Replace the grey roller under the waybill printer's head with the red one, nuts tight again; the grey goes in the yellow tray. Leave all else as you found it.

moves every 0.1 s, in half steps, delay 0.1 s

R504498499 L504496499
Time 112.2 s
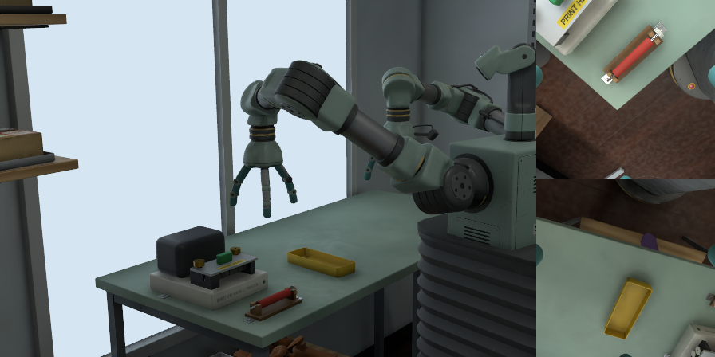C512 R584600707500600500417500444142t500418647i571541647m429541647e640559746 L498603653500600500583500556142t500582647i571459647m429459647e520532586

B501503502
B503510506
B505520513
B507530520
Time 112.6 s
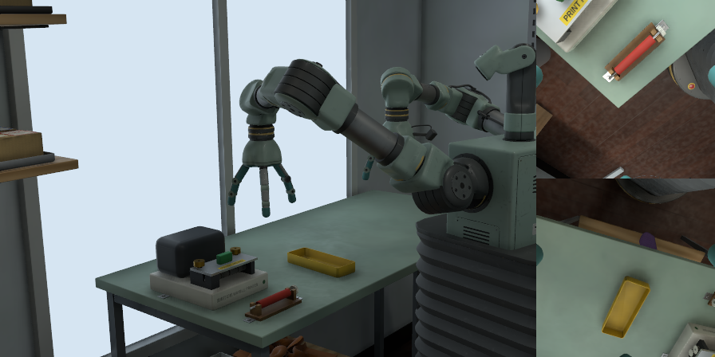C512 R580600705500600499418499442142t500418647i571541647m429541647e633559745 L495602649499600499582501558142t500582647i571459647m429459647e517532583

B509540526
B511548531
B512554534
B513558537
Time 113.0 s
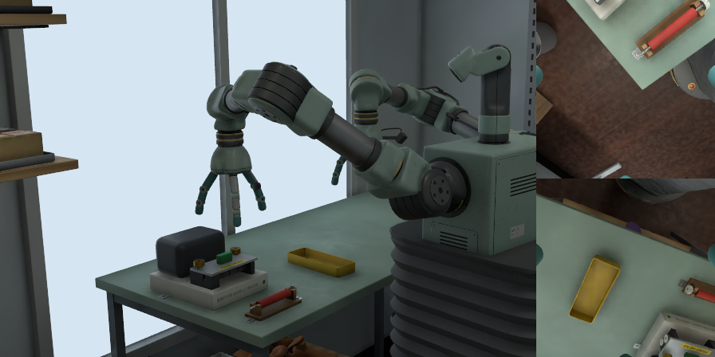C512 R558600693500600500423500436142t500418647i571541647m429541647e614559739 L477603632500600500577500564142t500582647i571459647m429459647e507532570

B514561539
B514562541
B513562540
B512559538
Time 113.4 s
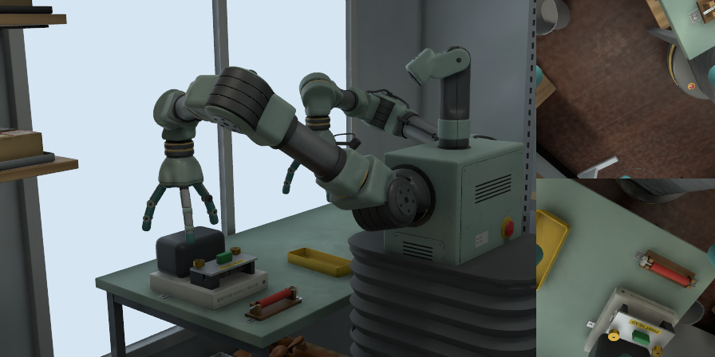C512 R527600673500600500431500428142t500418647i571541647m429541647e578559725 L454603602500600500569500572142t500582647i571459647m429459647e491532545

L506496500 B512554535
B511548532
B510541527
B508532521
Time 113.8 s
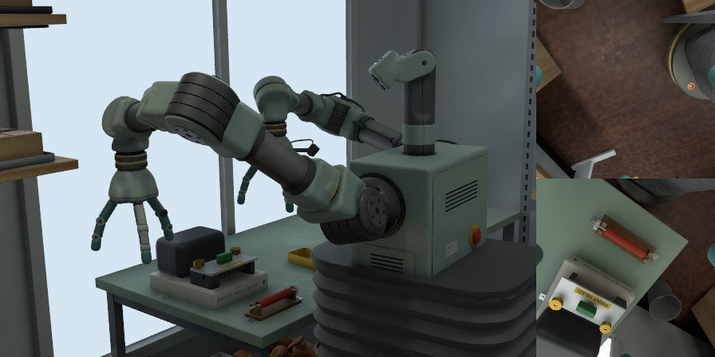C512 R502600652500600500438500421142t500418647i571541647m429541647e546559708 L436603574500600500562500579142t500582647i571459647m429459647e479532520

B505522514
B503512508
hold
hold
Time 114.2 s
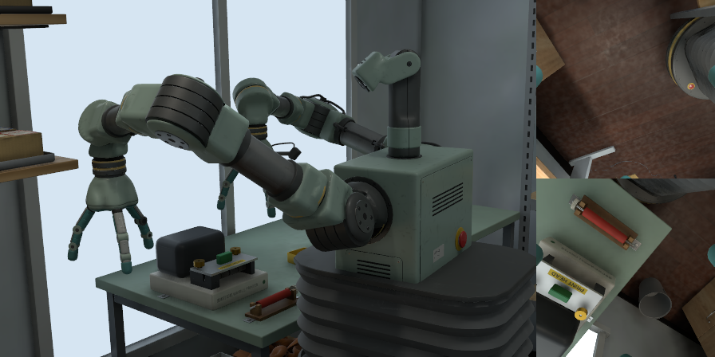C512 R494600643501600500441500419142t500418647i571541647m429541647e533559700 L431603563500600500559500581142t500582647i571459647m429459647e475532509

hold
hold
hold
hold
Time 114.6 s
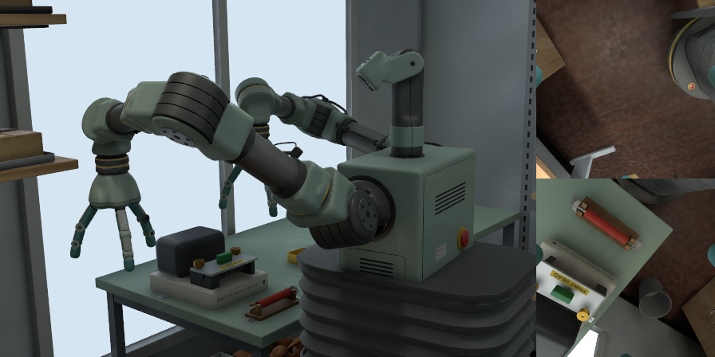C512 R494600644500600500441500419142t500418647i571541647m429541647e533559700 L431602564500600500559500581142t500582647i571459647m429459647e474532509

hold
hold
hold
R491504509502512502500t500508500i493496500m507496500 L506502517500488500500t500492500i493504500m507504500
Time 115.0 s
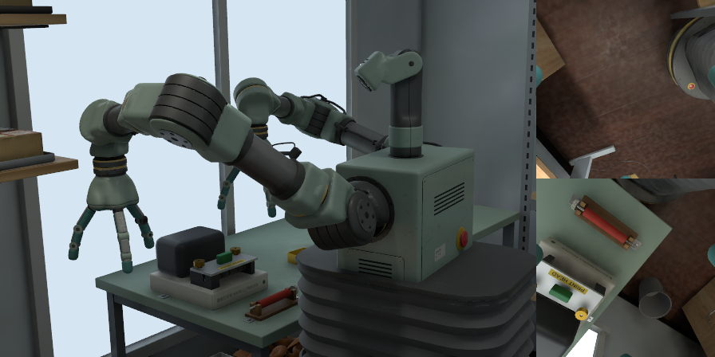C512 R494600644500600500441500419142t500418647i571541647m429541647e533559700 L431603564500600500559500581142t500582647i571459647m429459647e474532509

R474510520504526502500t500512500i490494500m510494500 L507508533500476500500t500488500i489506500m511506500
R450520535507548507500t500511500i490494500m510494500 L512516560500456500500t500489500i490506500m510506500
R431530551511566509500t500508499i491495499m509495499 L516522586500438500500t500491500i491505500m509505500
R411538565513586513500t500506500i491495500m509495500 L521530611500420500500t500494500i490506500m510506500
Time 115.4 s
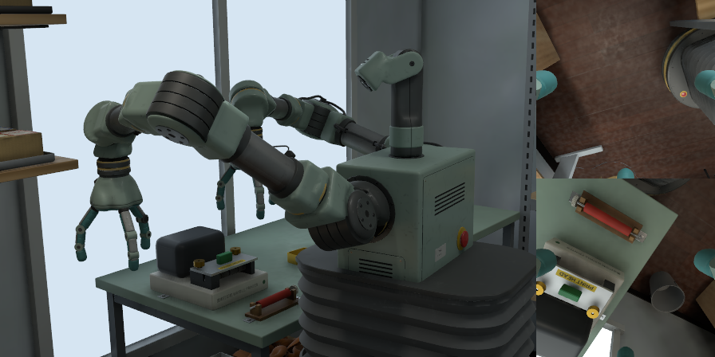C512 R489602647499600502429501429123t500430647i560535647m440535647e532560700 L432604570500600500546500589124t500570647i560465647m440465647e473531512

R400544576514598518500t500505500i491495500m509495500 L523534629500406500500t500495500i490506500m510506500e452502602
R394546580514602521500t500506500i490494500m510494500 L527538635500402500500t500495500i491505500m509505500e443520603
R396548580512600523500t500507500i490494500m510494500e466556479 L527538635502400500500t500493500i490506500m510506500e436540596
R406560571510588523500t500508500i490494500m510494500e462588480 L525538633502400502500t500492500i490506500m510506500e436550598
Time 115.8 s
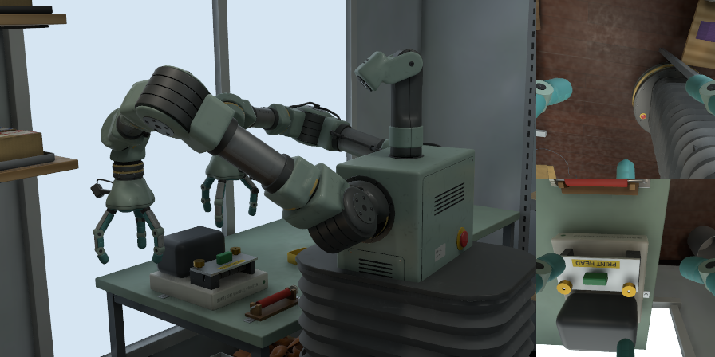C512 R470610660493599513402496480098t500439647i547527647m453527647e528565697 L435611592500600499493501600099t500561647i548472647m452472647e464531531

R423576563508572519500t500508500i490494500m510494500e464614482 L525538635502398502500t500492500i490506500m510506500e445548607
R447580547505548515500t500508500i490494500m510494500e473612487 L525536629502402500500t500492500i490506500m510506500e458538614
R471572533t500508500i490494500m510494500e485592492 L524532619502412500500t500492500i490506500m511506500e471530610
R488548519t500509500i489494500m511494500 L523524595502428500500t500492500i489506500m511506500e475532586
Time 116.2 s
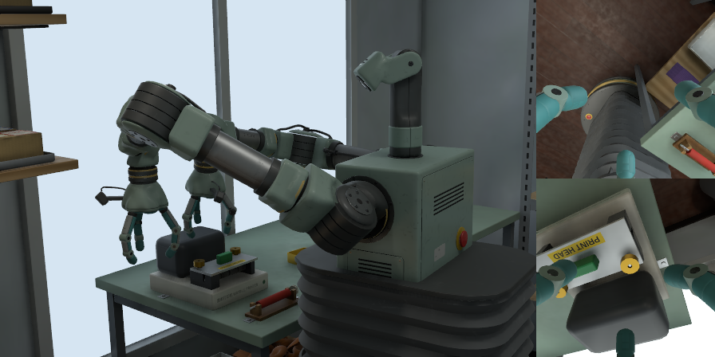C512 R460621668490598518401488510076t500448647i537521647m463521647e524578695 L437617610500600499449501586077t500553647i537479647m463479647e457536543

R497526508502504502500t500511500i489494500m511494500 L517516570502446500500t500489500i489506500m511506500e476540562
Rt500512500i489494500m511494500 L512510541502466500500t500488500i495503500m505503500e480536536
Rt500512500i495497500m505497500 L506504521t500488500i496502500m504502500e486526521
Rt500512500i496497500m504497500 Lt500487500
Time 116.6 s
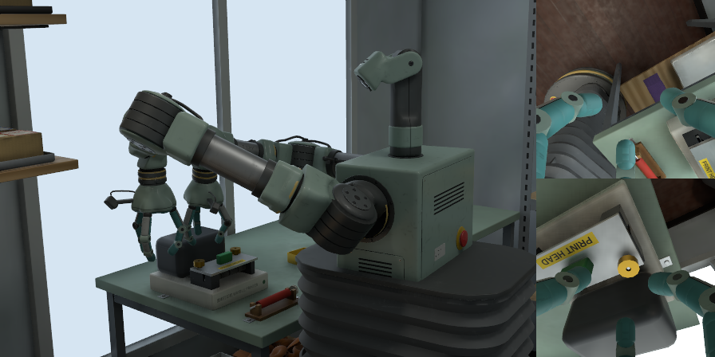C512 R459626670490598519402487513049t500461647i525514647m475514647e523585695 L440620621500600500426500568052t500540647i527484647m473484647e454541554

Rt500509500i499499500m501499500 Lt500492498i488507496m512507496
Rt500508497i487493495m513493495 Lt500498500i499501500m501501500
Rt500502500i499500500m501500500 Lt500498500
Rt500507498i492496497m508496497
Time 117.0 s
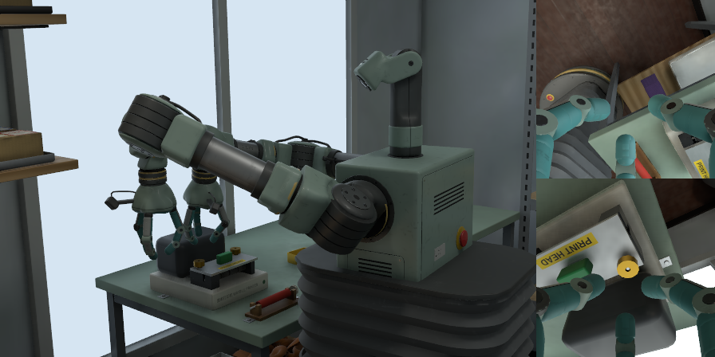C512 R459626670490598519402487513029t500473645i517510645m483510645e523585695 L440620622500600500425500567040t500531647i523487646m477487646e453542554

Rt500518493i481489489m519489489 Lt500498500
R504496500t500500501i502501501m498501501 Lm499499500
R506494501t500495503i509505504m491505504 L506496499
hold
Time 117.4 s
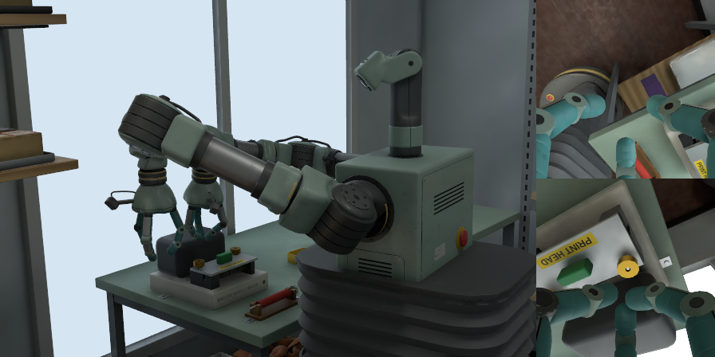C512 R459626670490598519402487513014t500481644i511506642m489506642e523585695 L440620622500600500425500567041t500529647i525486647m475486647e453542554

hold
hold
hold
R500514502
R498532504
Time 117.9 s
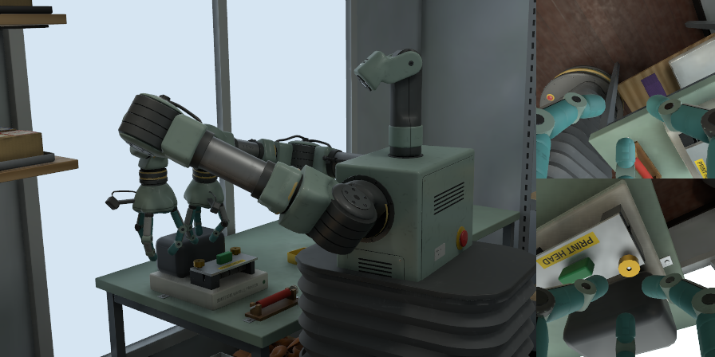C512 R459626670490598519402487513034t500474647i521512647m479512647e523585695 L440620622500600500425500567042t500529647i525486647m475486647e453542554

R493554507
R491564511
R493562511
R495554510
